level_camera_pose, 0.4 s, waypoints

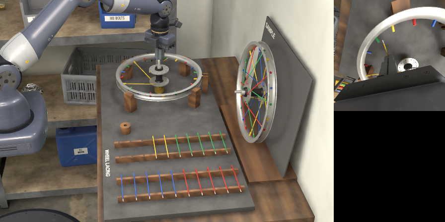R -30 934 1723, -2 100 -3, 80 0 -60, 1. Base. Camera 1036, 0 56 83, 100 0 0
R492734681498600497580500440001 B500500500

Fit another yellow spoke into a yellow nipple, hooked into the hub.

R493734680498600497580500440000
